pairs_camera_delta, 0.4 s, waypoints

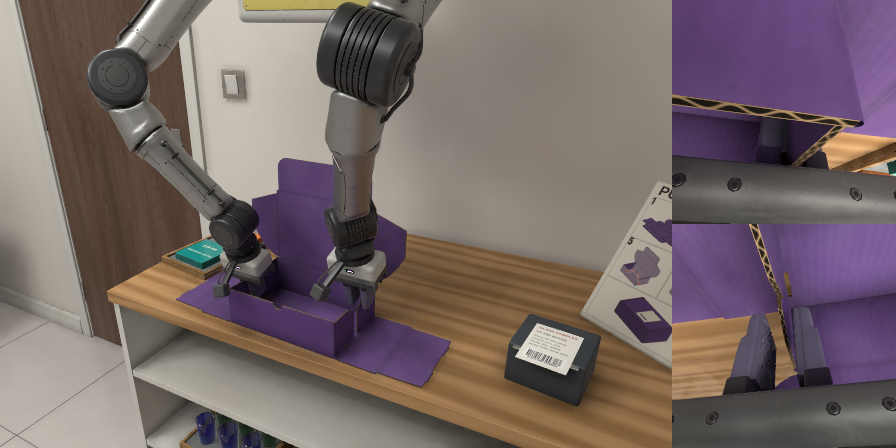R 48 137 974, 14 80 58, -87 -18 46, 18. L -169 139 1092, 15 80 59, -86 -19 47, 2. Base. Camera 581, -1 -92 -38

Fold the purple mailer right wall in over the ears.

R: position x=+46 y=-21 z=-58 rotation rx=+0.0 ry=+0.2 rz=+0.0 grip=-18 | L: position x=-1 y=+0 z=+1 rotation rx=+0.2 ry=+0.3 rz=+0.0 grip=-2 | base forward=+0 left=+0 turn_left=+0.0
